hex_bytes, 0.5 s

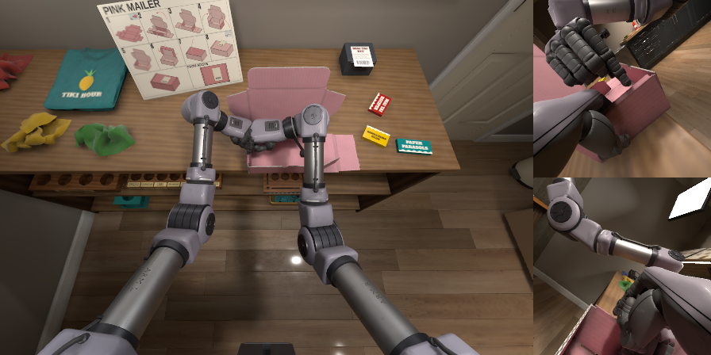R -55 570 316, -52 85 -5, -85 -53 -5, 0, tips 21 44 80, 20 47 124, 5 44 74, -11 40 66, -27 37 60. L -64 644 370, 19 98 -2, -98 19 7, 3, tips 15 -40 122, 22 -59 124, 5 -58 123, -12 -58 121, -31 -59 109. Base. Head 0 69. Camera 1526, 0 93 36, 100 0 0

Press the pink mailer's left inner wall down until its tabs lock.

7F77A486E800800800FFF800800800800800800800800800800800800800800800800800800800800800FE7800800800800800800800800800800800800800800800800800800800800
